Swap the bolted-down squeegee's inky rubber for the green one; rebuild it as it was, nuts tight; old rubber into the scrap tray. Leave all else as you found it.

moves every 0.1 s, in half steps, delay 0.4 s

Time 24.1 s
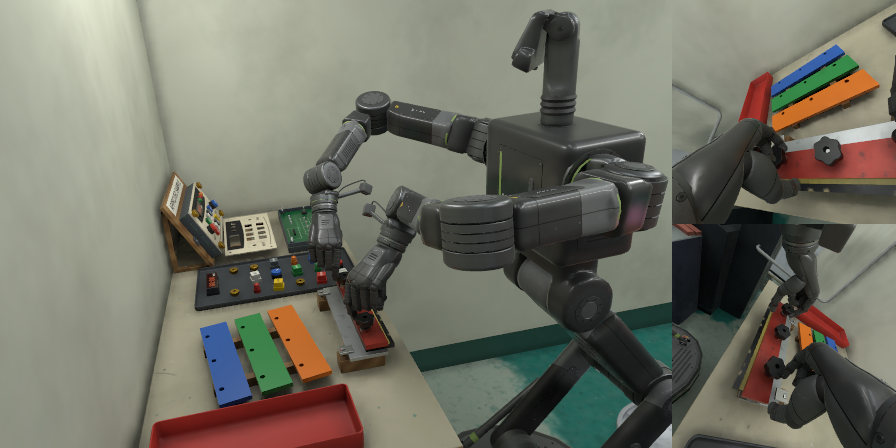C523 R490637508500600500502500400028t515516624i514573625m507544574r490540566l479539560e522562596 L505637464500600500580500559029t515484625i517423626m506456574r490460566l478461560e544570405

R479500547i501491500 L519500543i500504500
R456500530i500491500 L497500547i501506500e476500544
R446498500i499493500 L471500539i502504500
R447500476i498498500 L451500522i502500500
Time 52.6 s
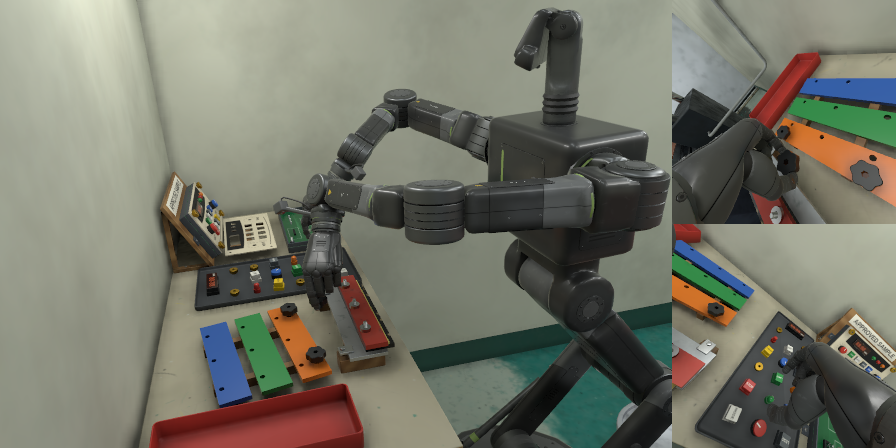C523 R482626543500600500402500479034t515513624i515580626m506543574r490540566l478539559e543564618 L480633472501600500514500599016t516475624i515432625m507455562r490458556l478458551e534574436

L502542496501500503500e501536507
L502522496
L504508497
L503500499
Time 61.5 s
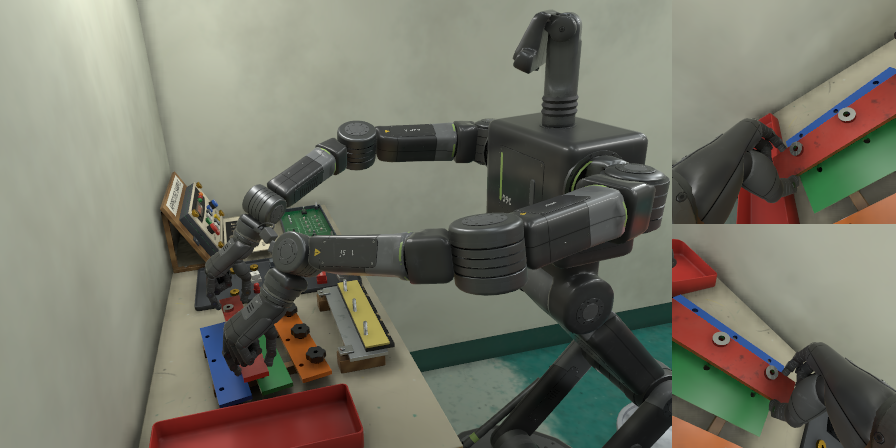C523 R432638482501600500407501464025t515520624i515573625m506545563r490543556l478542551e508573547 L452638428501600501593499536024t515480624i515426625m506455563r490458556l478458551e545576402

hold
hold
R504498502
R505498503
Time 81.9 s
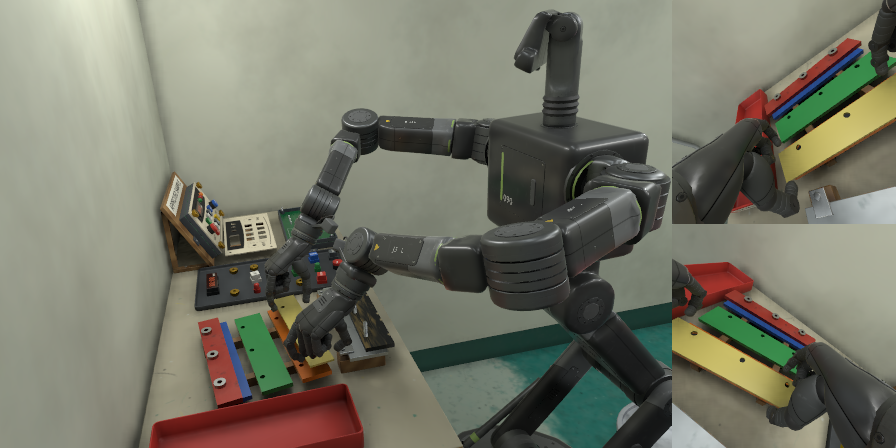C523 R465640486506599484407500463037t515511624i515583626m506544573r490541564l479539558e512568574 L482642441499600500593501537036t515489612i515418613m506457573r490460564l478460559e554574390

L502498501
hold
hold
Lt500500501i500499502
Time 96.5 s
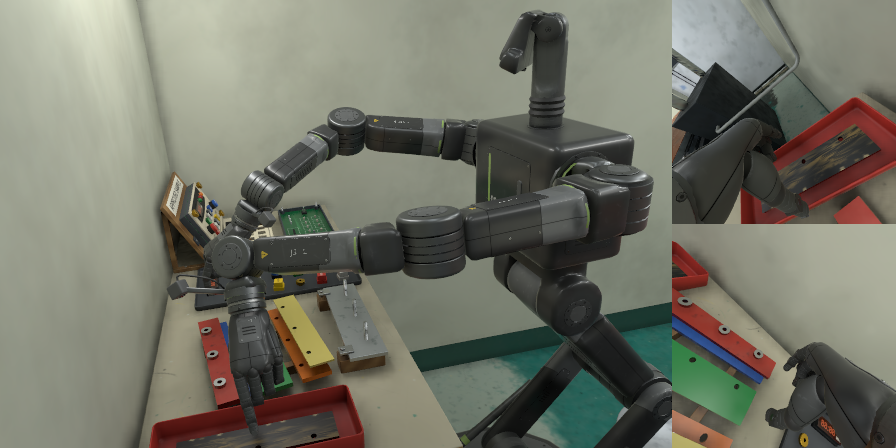C523 R432632490500600500407500463042t515508624i514586626m506544574r490541566l478539559e502566560 L457636404500600500478500597070t515512623i516395624m506457579r490460566l479461560e530579419

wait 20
R529502490 L505484516500522500500t500489502i499505501
R555510483 L508472533500546500500t500483502i499510501
R558526482 L513470551500572500500t500484501i499512500
R537546489 L516482562500590500500t500489500i500508499e534468423
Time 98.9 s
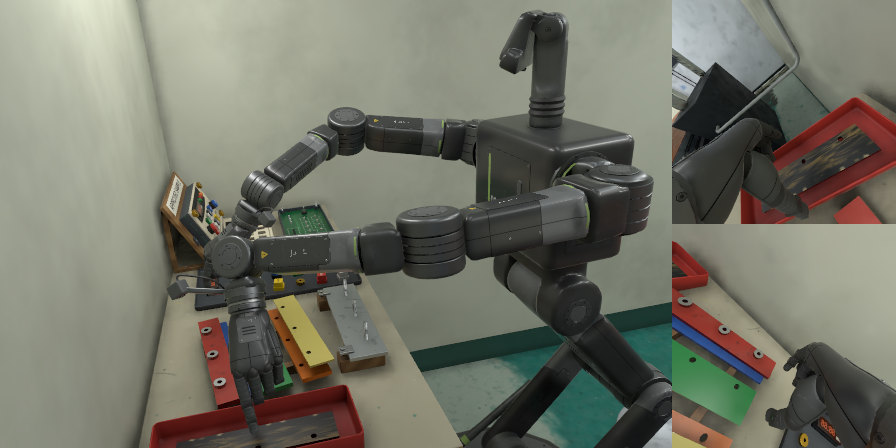C523 R432632490500600500407500463042t515508624i514586626m506544574r490541566l478539559e502566560 L457636404500600500478500597071t515513623i516395624m506456575r490460566l479461560e530579419

R518548495 L517494573500602500500t500496500e536476428
R508530497 L515500577502608501500t500498500i500505500e537482434
L515504581502612501500t500494500i500506501m500500499l500500499e536494442
L516508580502612501500t500499500i500503500m500500499l500499500e535502448
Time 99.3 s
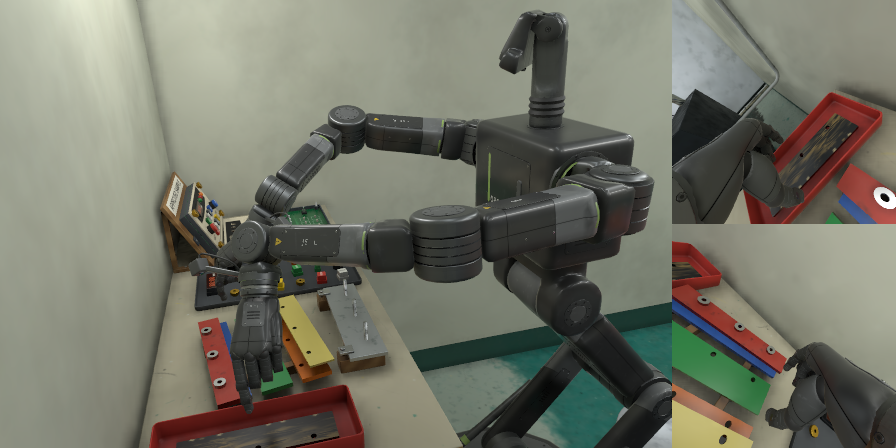C523 R440635488499600500407499463042t515508624i514586626m506544574r490541566l478539559e503565562 L458632411500600500511500599048t515496625i515408625m506456575r490460566l479461560e534575409

L515526563500590500500t501495500i501506500r500499499l500500499e524514465
L510548538502554501500t500502500i500499500m500500501r500499500l501500500e511526483
L505550518502524501500i500499500
hold
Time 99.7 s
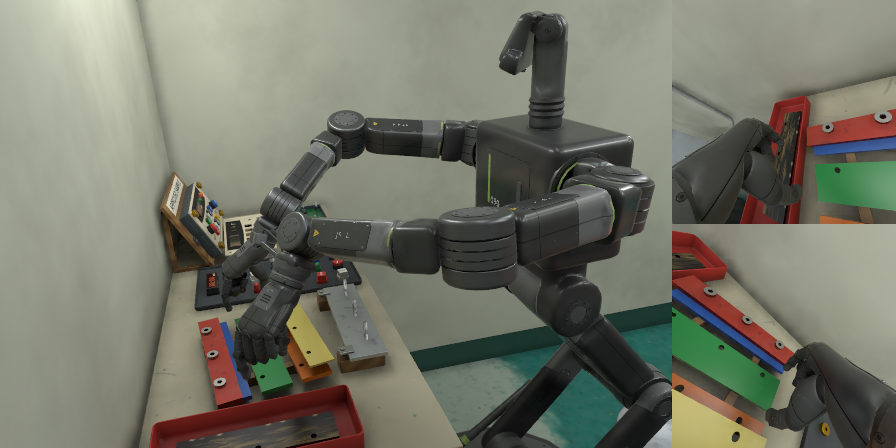C523 R441641487500600500407500463042t515508624i514586626m506544574r490541566l478539559e502568562 L461632426500600499575500567040t515490624i515414626m506456574r490460566l478461559e541571396

L501504503500502500500i500499500
hold
hold
hold
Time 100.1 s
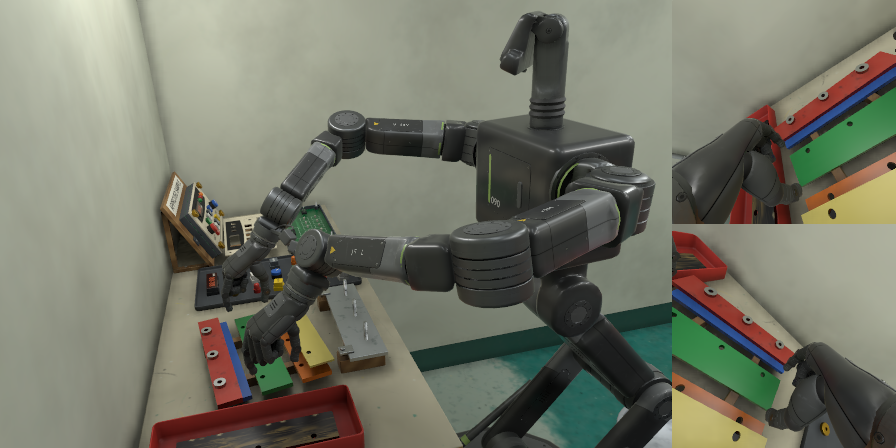C523 R441641487500600500407500463042t515508624i514586626m506544574r490541566l478539559e502568562 L462640433500600500593500537040t515491624i515415625m506456575r490459566l479461559e544574391

hold
R500498500 L500498500
R500498500 L499498502
R500498500
hold
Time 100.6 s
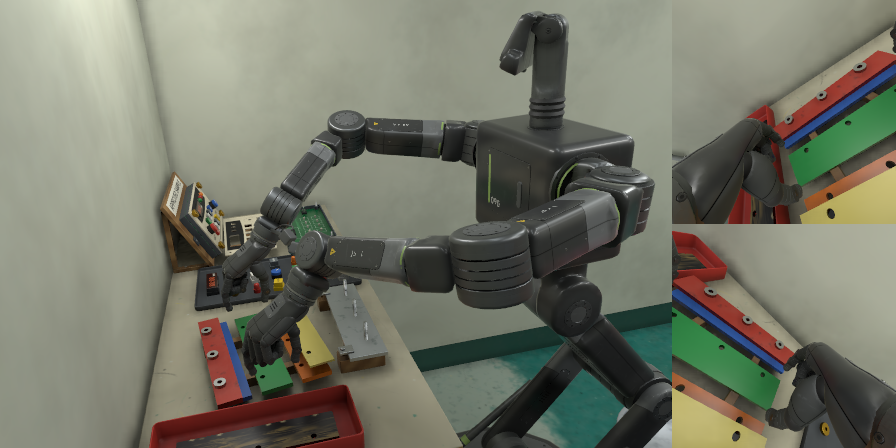C523 R441641487500600500407500463042t515508624i514586626m506544574r490541566l478539559e502568562 L462640433500600500593500537041t515492624i515414626m506456575r490459566l479461559e544575391

hold
R502502501t500501500 L502502501
R502524501t500503500i500499500 L502524501t500498500i500502500m500500499
R504546502t500507500i501494500m500500499r500500499l500500499e496522489 L502546501t501490500i501510500m500500498r500500498l500500499
R504554502t500501500i501500500m500500501r500499500l501500500 L502552501t500498500i500502500m500500499r500501500l500500501
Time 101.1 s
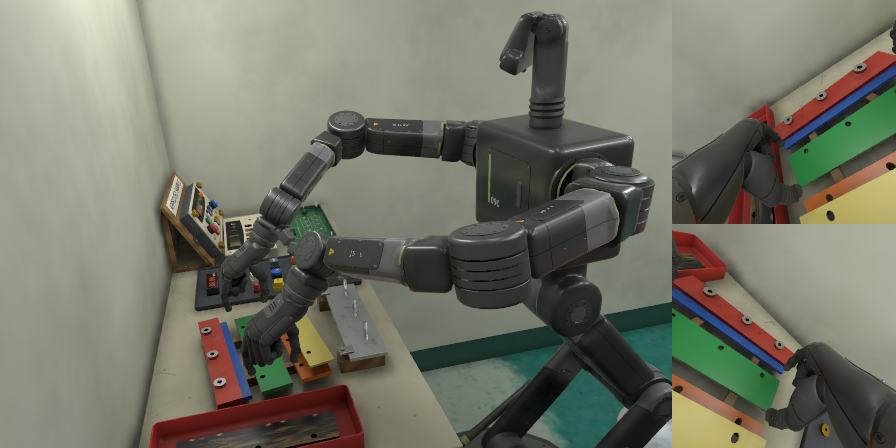C523 R441641487500600500407500463042t515508624i514586626m506544574r490541566l478539559e502568562 L461640433500600500593500537041t515492624i515414626m506456575r490459566l479461559e544575392

R502540501i501500500m500500501 L502542501t500501500m500500501l500500501
R503522499t500497500i500502500r500500501l500500501 L502522501t500504500m500500501r500500501
hold
Rm500500499
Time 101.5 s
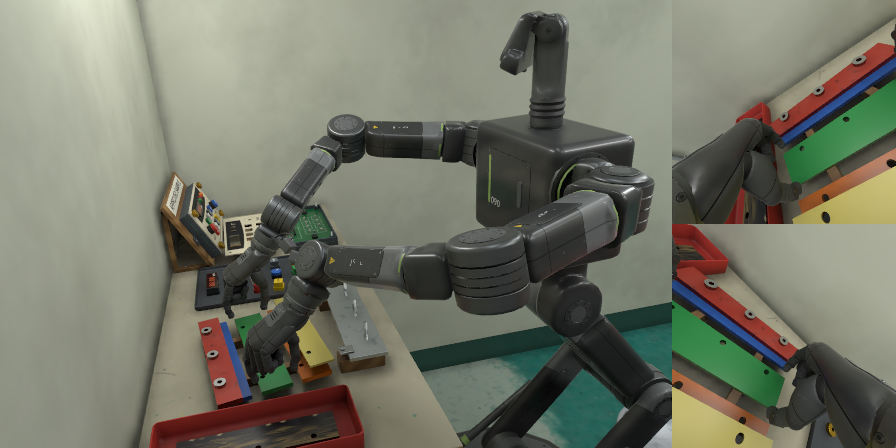C523 R441647487500600500407500463036t515512624i515582626m506544574r490541565l478539559e502571561 L461646433500600500593500537033t515487625i515420626m506456573r490459565l479461559e543577392

hold
R502498501
Rt500505500i500496500 Lt500495500i500505500
hold
Ri500495500 Lt500495500i500501500
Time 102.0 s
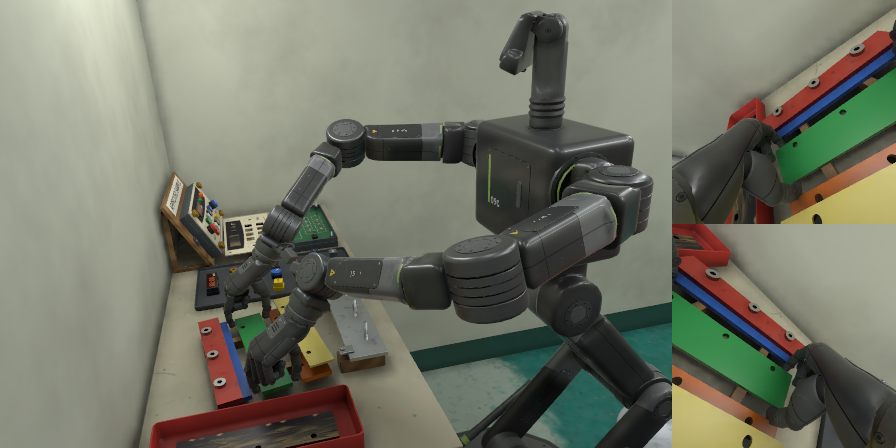C523 R441651487500600500407500463040t515510624i515584626m506544574r490540566l478539560e502573560 L461651433500600500593500537038t515490625i515416626m506456574r490460566l479461560e543581393

L503496499t500495500i500505500m500500499r500500499l500500499
Rt501509499i501490499m500500498r500500498l501500498 Lt500488499i501512499m500500497r500500497l500500497
Rt501516498i501484498m500500497r500500497 Lt501483498i502519498l501500497
Rt501517498i501483498m500500497r500500497l501500497 Lm500500497r500500497
Rt500519497i501482497m500500497r500500497 Lt501482497i502518497m500500497r500500497l501499497
Rm500500497r500500497l501500498 Li501518497m500500497r500500497
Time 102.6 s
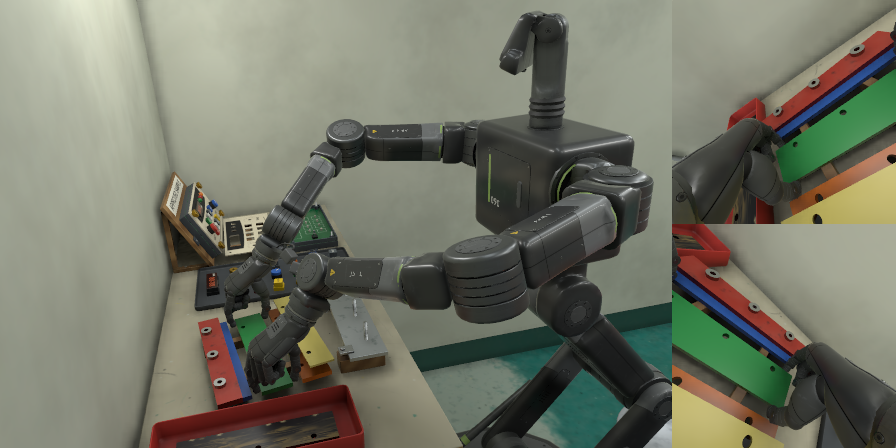C523 R441651487500600500407500463036t515512624i515582626m506544574r490540566l478539560e502573560 L461651433500600500593500537035t515488625i515418626m506456574r490460566l479461559e543581393

Rm500500497r500500497l500500498 Lm500500497r500500497l500500498
R502484501t501518498m500500497r500500497l500500498 L502484501m500500497r500500497l500500498
R502460501 L502460501
R505436503m500500497r500501497l500501498 L504436502m500500497r500499498l500499498e506466492
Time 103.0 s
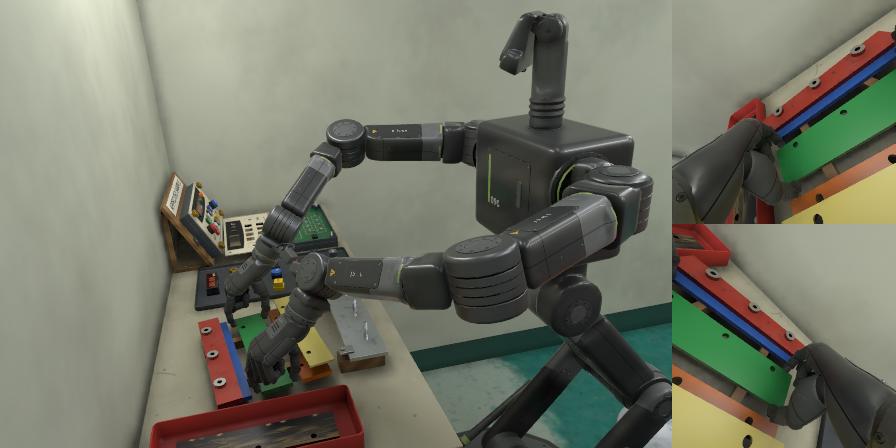C523 R441651487500600500407500462034t515513624i515581625m506544569r490540562l479539556e502573560 L461651433500600500593500537034t515487624i515420625m506456569r490460561l479460555e543581393

R511424505500502500500 L512424504500502500500e507460490
R535430515500504500500i502482498m500500497l500501498 L528430512500504500500e511458487
R567446527500508500500m500501498r499501498l500501498 L555448523501506498500t501481497m500499498r499499499l500499499
R595464538500510500500e522456563 L578464532501510498500
